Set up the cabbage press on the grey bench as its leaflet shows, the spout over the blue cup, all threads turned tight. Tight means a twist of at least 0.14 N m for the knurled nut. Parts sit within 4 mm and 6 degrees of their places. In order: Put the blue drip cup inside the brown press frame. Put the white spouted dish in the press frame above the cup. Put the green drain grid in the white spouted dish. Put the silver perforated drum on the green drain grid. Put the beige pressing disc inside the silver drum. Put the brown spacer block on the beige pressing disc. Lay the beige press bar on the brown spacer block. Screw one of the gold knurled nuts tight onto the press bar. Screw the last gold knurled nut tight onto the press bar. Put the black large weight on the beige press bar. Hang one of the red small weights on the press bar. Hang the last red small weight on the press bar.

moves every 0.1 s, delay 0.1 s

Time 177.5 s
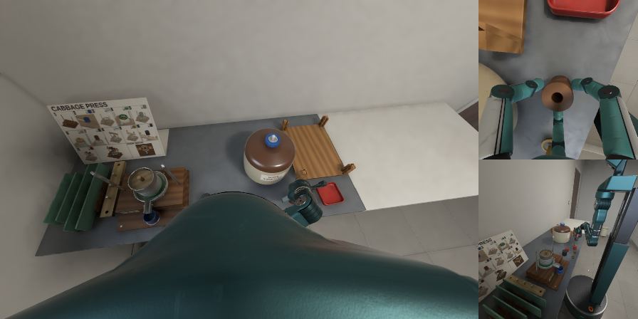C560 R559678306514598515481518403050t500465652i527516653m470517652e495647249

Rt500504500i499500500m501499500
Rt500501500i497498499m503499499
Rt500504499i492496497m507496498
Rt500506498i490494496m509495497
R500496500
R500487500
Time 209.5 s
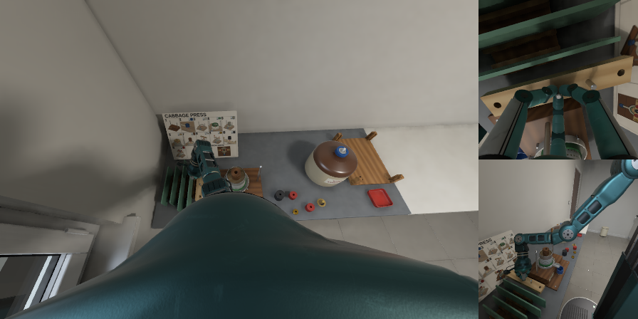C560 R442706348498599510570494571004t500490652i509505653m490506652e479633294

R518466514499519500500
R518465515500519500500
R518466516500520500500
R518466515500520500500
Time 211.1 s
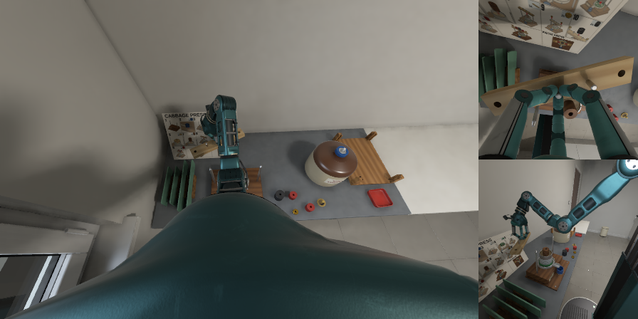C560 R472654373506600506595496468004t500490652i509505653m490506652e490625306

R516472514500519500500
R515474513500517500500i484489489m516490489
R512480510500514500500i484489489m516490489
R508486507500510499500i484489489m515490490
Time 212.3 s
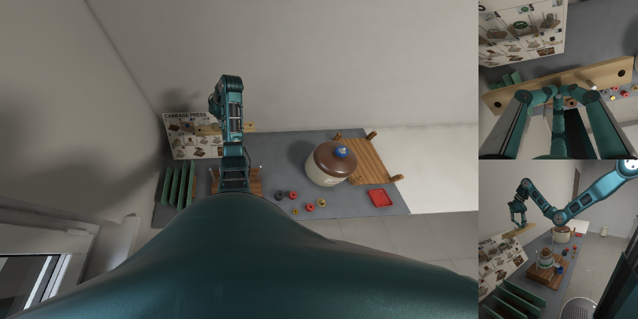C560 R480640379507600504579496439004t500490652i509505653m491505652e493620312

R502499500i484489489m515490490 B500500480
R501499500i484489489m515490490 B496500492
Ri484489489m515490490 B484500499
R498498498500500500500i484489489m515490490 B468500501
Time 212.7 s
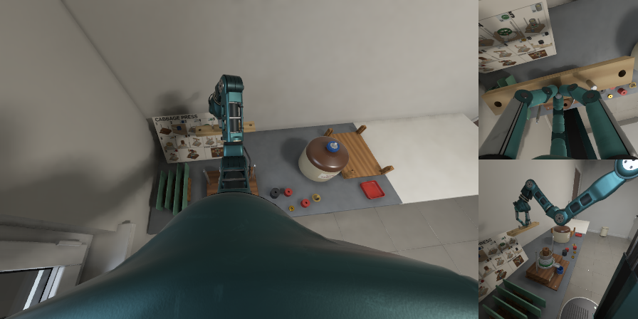C560 R480641379507600504579497439004t500490652i509505653m491505652e491619310

Ri484489489m515490490 B454500500
Ri484489489m515490490 B445500500
Ri484489489m515490490 B441500499
Ri484489489m515490490 B442500500
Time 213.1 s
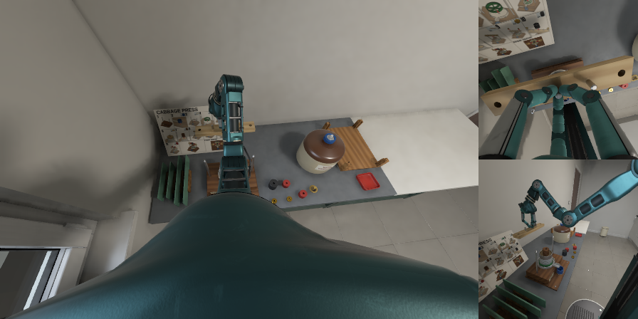C560 R480640379507600504579496439004t500490652i509505653m491505652e493619309

Ri485489489m515490490 B448500499
Ri485489489m515490490 B458500500
R498502504i485489489m515490489 B473500500
Ri485489490m515490490 B488500500
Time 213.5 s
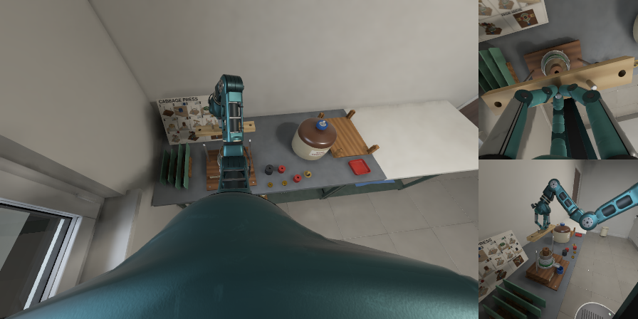C560 R480640380507600504579497439004t500490652i509505652m491505652e492620312

Ri485489490m515490490
Ri485489490m515490490
Ri485489490m515490490
Ri485489490m515490490
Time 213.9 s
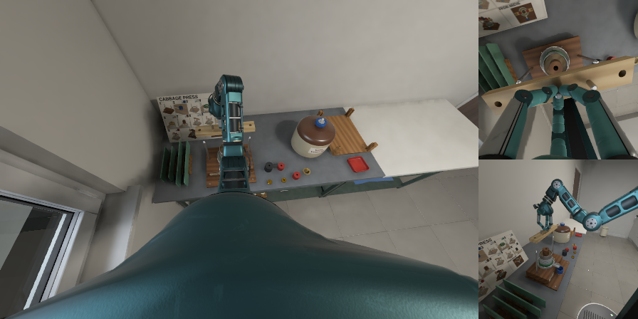C560 R480641379507600504579497439004t500490652i509505652m491505652e492620311

Ri485489489m515490490
Ri485488489m515490490
Ri485488490m515490490
Ri485488490m515490490
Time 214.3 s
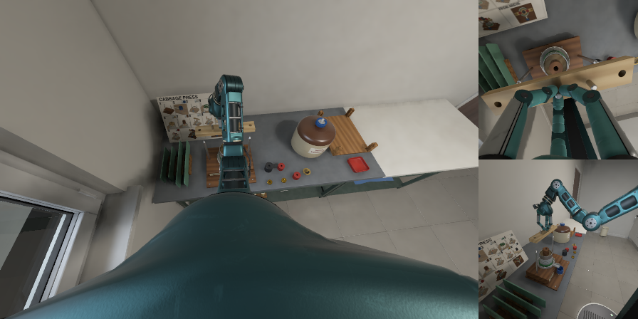C560 R480640380507600504579497439004t500490652i509505652m491505652e492620313

Ri485488490m515490490
Ri485488489m515490490
R500503499i485488489m515490490
R500510498i485488489m515490490
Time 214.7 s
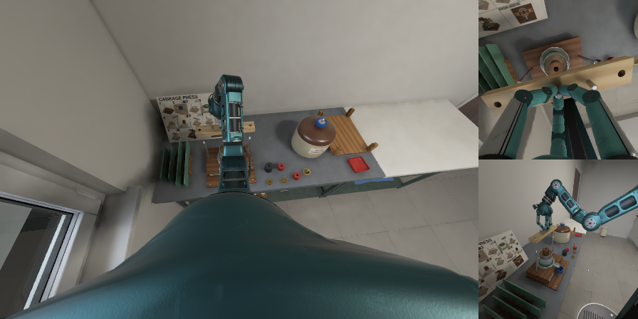C560 R480641379507600504579497439004t500490652i509505653m491505652e492620311

R500520499i485488489m515490490
R499529500i485488489m515490490
R499530501i485488490m515490490
R500523500i485488490m515490490
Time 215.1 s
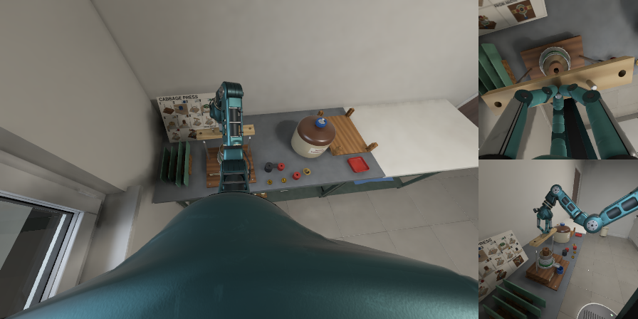C560 R480650379507600503579496439004t500490652i509505652m491505652e492624308

R500512499i485488490m515490490
R500505499i485488489m515490490
R500502499i485488489m515490490
Ri485488489m515490490
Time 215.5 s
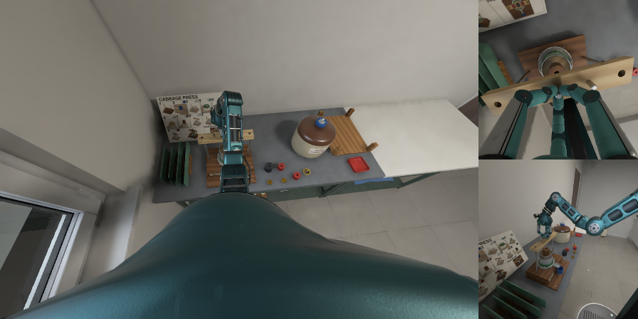C560 R480655379507600504579497439004t500490652i509505653m491505652e492625307

R500500500i485488489m515490490
Ri485488489m515490490
Ri485488489m515490490
Ri485488489m515490490
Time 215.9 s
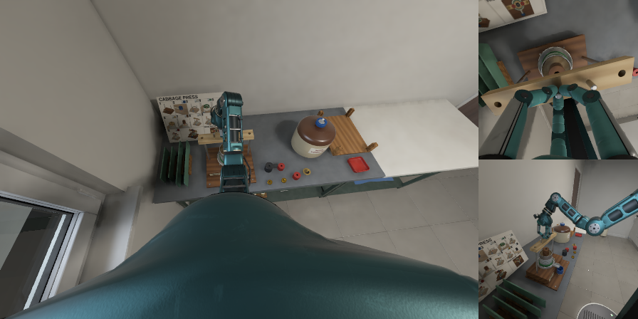C560 R480656379507600504579497439004t500490652i509505652m491505652e492625306

Ri485488490m515490490
Ri485488490m515489490
Ri485488489m515489490
R502501500i485488489m515489490
R503503500i485488489m515489490
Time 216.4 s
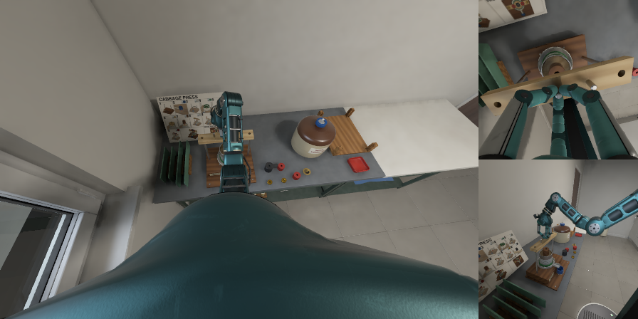C560 R480656379507600504579497439004t500490652i509505653m491505652e492625306

R502504500500500501500i485488489m515489490
R501505500i485488490m515489490
R501505500i485488490m515489490
R500505500i485488490m515489490
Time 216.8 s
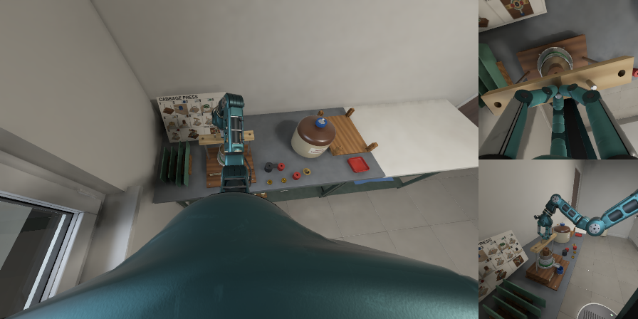C560 R480658380506600504579497439004t500490652i509505653m491505652e493626306

R500505500i485487489m515489490
R500505499i485487489m515489490
R500505499i485487489m515489490
R500505500i485487489m515489490
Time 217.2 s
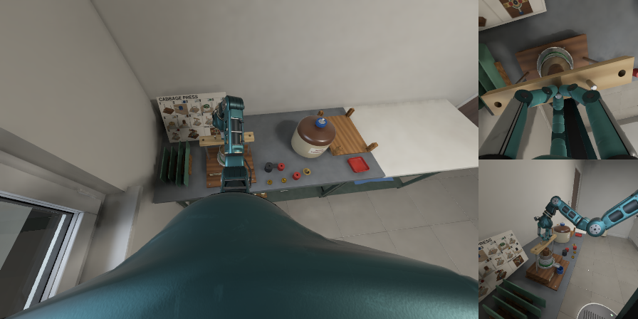C560 R480660379506600504579497439004t500490652i509505653m491505652e493626305

R500505500i485487489m515489490
R500504500i485487489m515489490
R500504500i485487489m515489490
R500505500i485487489m515489490
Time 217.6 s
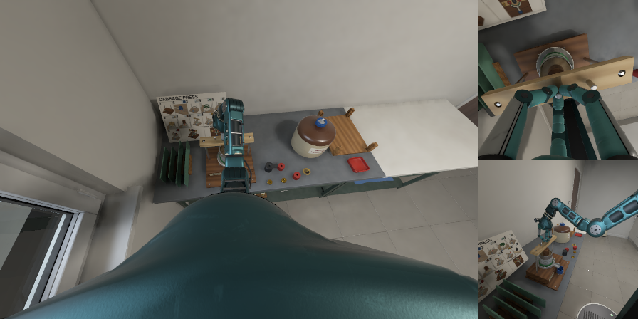C560 R480663380506600504579497439004t500490652i509505653m491505652e493627304

R500505499i485487489m515489490
R500505499i485487489m515489490
R500505499i485487489m515489490
R500505500i485487489m515489490
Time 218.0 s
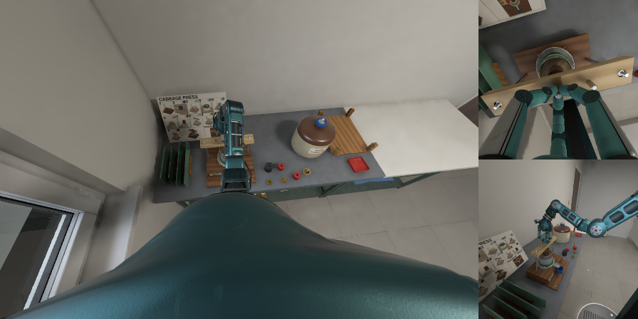C560 R480665380506600504579497439004t500490652i509505653m491505652e493627304

R500505500i486487489m515489490
R500505500i486487489m515489490
R500505499i486487489m515489490
R500505500i486487490m515489490
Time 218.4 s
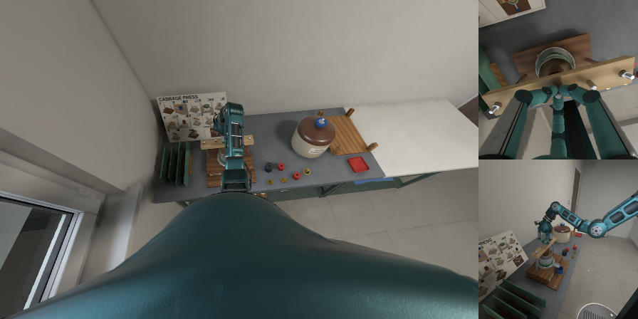C560 R480668380506600504579497439004t500490652i509505652m491505652e493628303

R500505500i486487490m515489490
R500505500i486487490m515489490
R500505499i486487490m515489490
R500505499i486487489m515489490
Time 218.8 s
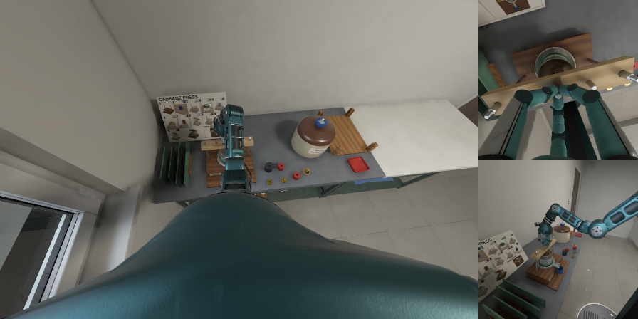C560 R480670380506600504579497439004t500490652i509505653m491505652e493628302

R500505500i486487489m515489490
R500504500i486487489m515489490
R500502500i486487490m515489490
Ri486487490m515489490
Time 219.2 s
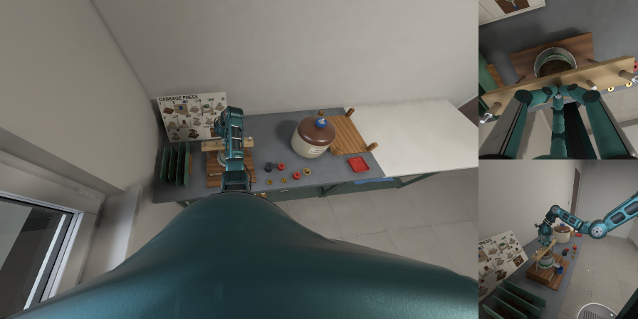C560 R480672380506600504579497439004t500490652i509505652m490505652e493629302

Ri486487490m514489490
Ri486487490m514489490
R500499500i486487490m514489490
Ri486487490m514489490
Ri486487489m514489490
Ri486487490m514489490
R500500500t500511494i488490492m512491492
Rt500504498i495496497m505496497
Rt500499500i501500500m499500500
Rt500499500
Rt500498500i501501500m499501500
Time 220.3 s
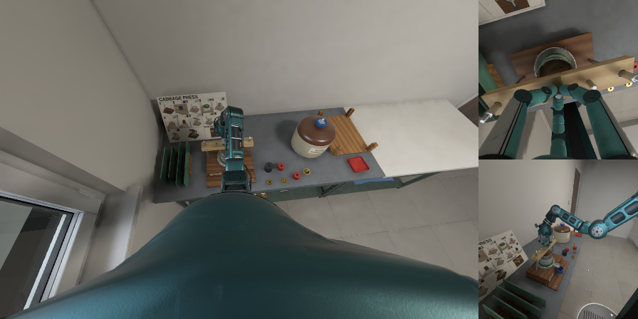C560 R480672380506600504579497439009t500488653i511506653m489507653e493629302

Rt500498500i502501500m498501500
Rt500495500i505503500m496502500
Rt500493500i507504500m493504500
Rm495503500
Ri503502500
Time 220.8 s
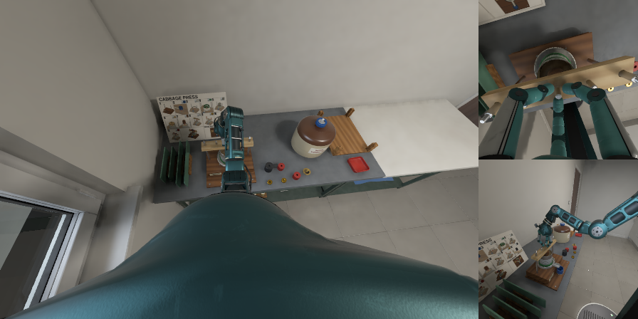C560 R480672380506600504579497439022t500481653i517510653m483510653e493629302

hold
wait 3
R500491500
R501481499t500498500i502501500m498501500
R509477496502503501500t500492500i507504500m494504500
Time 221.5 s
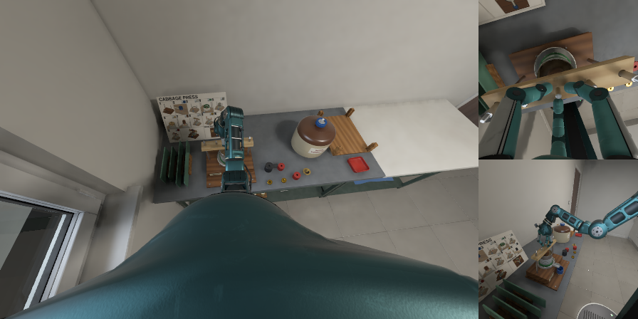C560 R480669380506600504579497439024t500480653i518510653m482510653e493628303

R520481492505506502500t500489500i509505500m491505500
R533491487508510503500
R541500484511513503500
R544506482512514503500
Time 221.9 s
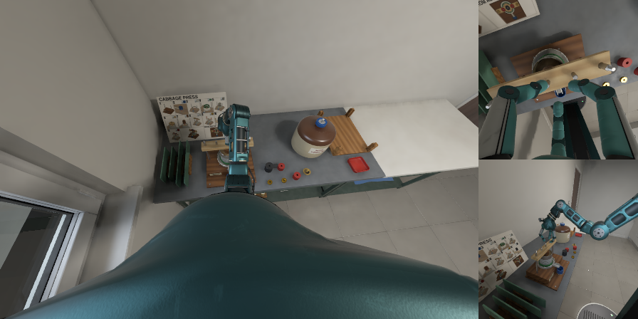C560 R490663376504599512572505431044t500469653i526515653m474515653e498634294

R544508482512514502500
R544510482512514501500
R545512482511515501500
R546516481509516500500
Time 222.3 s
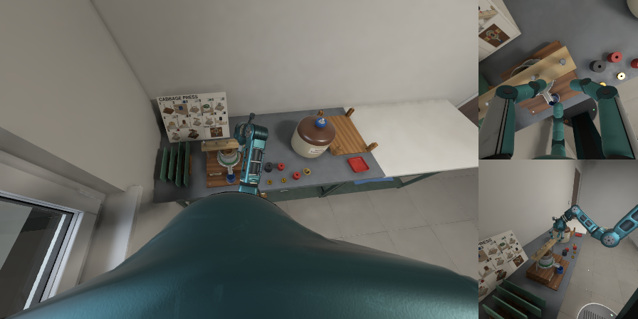C560 R508667369505596528557521420045t500469653i527515653m473515653e502642278

R546519481506516500500
R545523482503516500500
R544526482500516501500
R542529483496516502500
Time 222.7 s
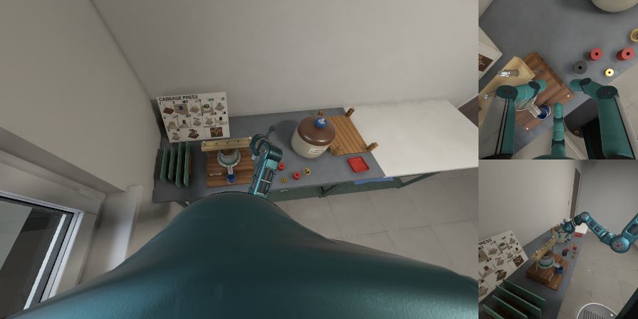C560 R527675362511593534537528411045t500469653i527515653m473515653e503645268

R541531483493516503500
R538533485491515504500
R537534485490515505500
R535534485490514506500
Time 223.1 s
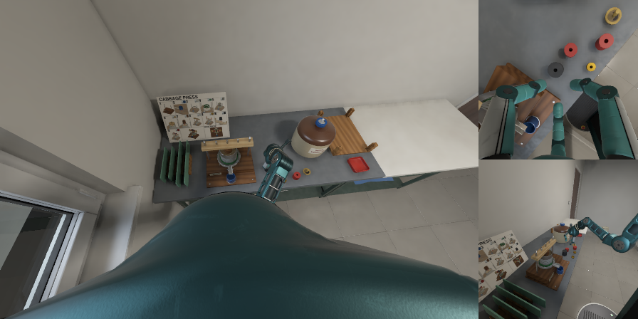C560 R544688354512597522515520403045t500469653i527515653m473515653e507644269

R534534485490514506500
R532533486490513507500
R530530487491512507500
R523523491494509505500
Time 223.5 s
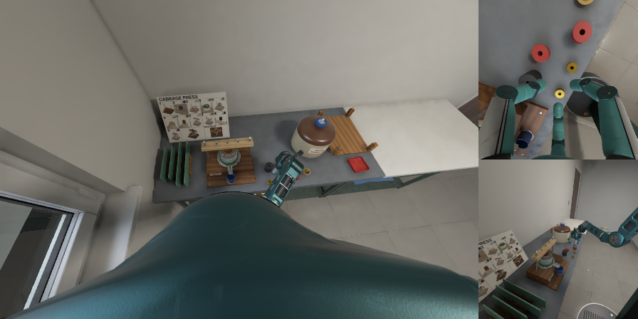C560 R558702348504600506495506400045t500469653i527515653m473515653e515641275

R515516494496506503500
R507508497498503501500
R503503498
R500501499500501500500
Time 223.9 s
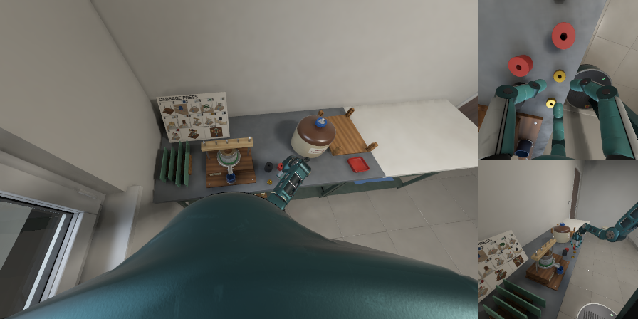C560 R563708345500600500487500401045t500469653i527515653m473515653e519639278

R500500500
hold
hold
R502511500
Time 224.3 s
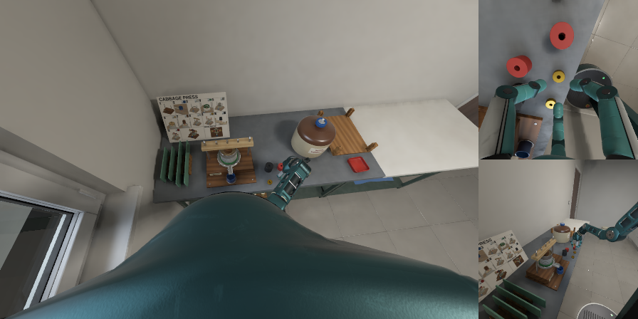C560 R563708345500600500486500401045t500469653i527515653m473515653e519639278

R503523500499499500500
R503530500
R502530501
R501526500
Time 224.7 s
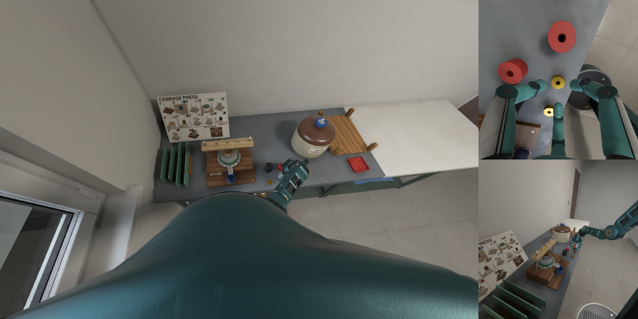C560 R564717345500600499487499401045t500469653i527515653m473515653e523636282

R500518499
R500510499
R500504500
hold
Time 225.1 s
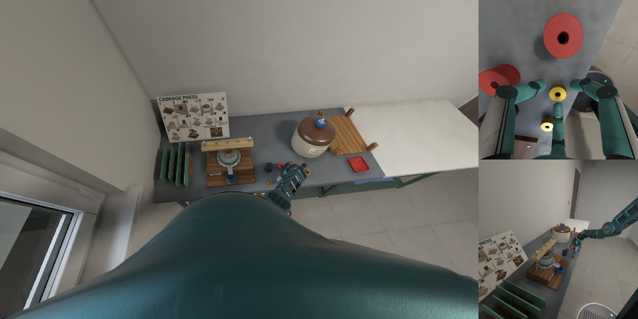C560 R564724345500600499487499401045t500469653i527515653m473515653e525633285

hold
Rt500504500i497498500m503498500
Rt500506500i495497500m505497500
Rt500506500i495497500
Rt500506500i495497500m505497500
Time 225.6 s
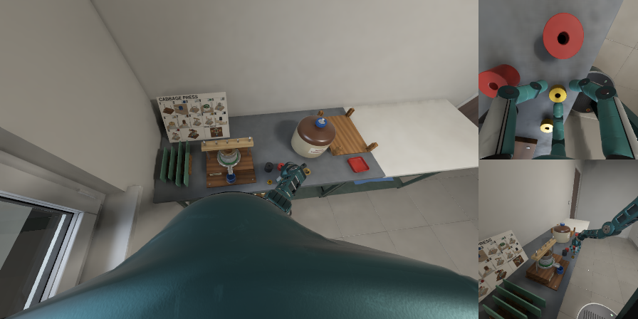C560 R564724345500600499487499401040t500472653i525514653m475514653e525633284

Rt500506500i495497500m505497500
Rt500506500i495497500m505497500
Rt500501500i495497500m505497500
Rt500502499i498499499m502499499
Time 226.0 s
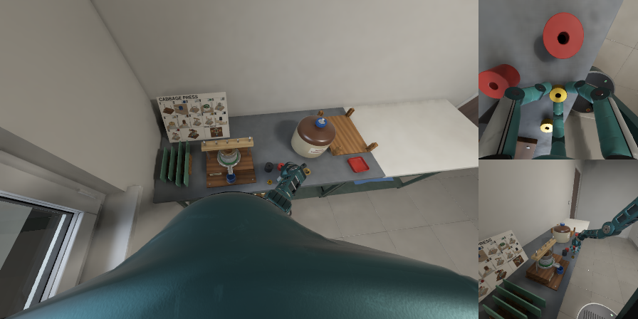C560 R564724345500600499487499401026t500479653i518511653m481511653e525633284

Rt500505498i494497497m506497497
Rt500509496i491495495m510494495
R500499501
R500491501t500507497i493496496m508495496
R500483500t500505498i494496497m506496497
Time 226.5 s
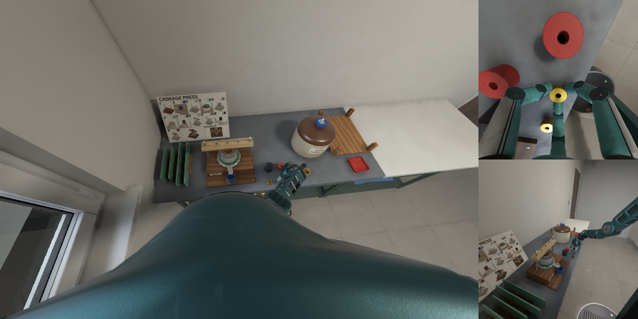C560 R564724345500600499487499401024t500480652i517510653m482511653e525634284

R499481499
R500483499m507496497
R500489500t500506498i493496497m508495497
Rt500507497i492495496m509495496
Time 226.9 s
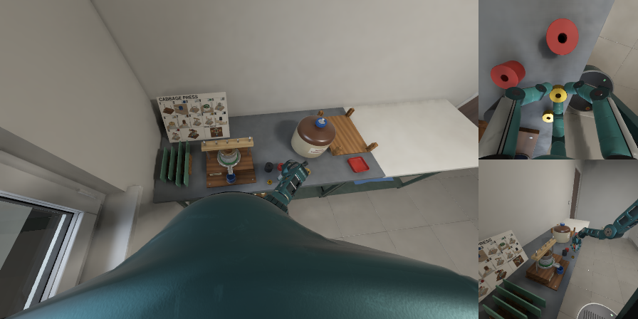C560 R564717345500600500487500401025t500480652i518510652m481511653e522637281

hold
hold
R500499500
Rm509494496
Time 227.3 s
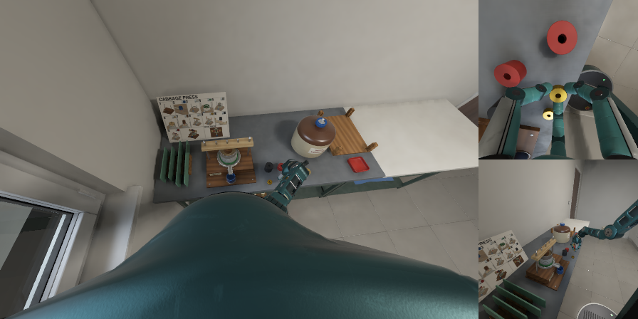C560 R564717345500600499487499401024t500480652i518510652m482511653e521637280

hold
R499499500
R494492502500496500500
R487484504500492500500
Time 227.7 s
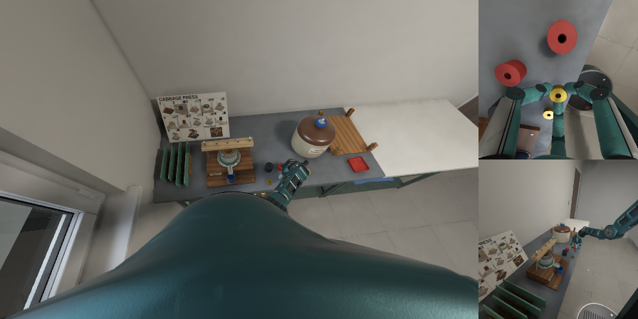C560 R564716345500600499487499401024t500480652i518510652m482511653e521637281

R479475506500487500500
R473468508500483500500
R470464509500480500500
R469463509500480501500
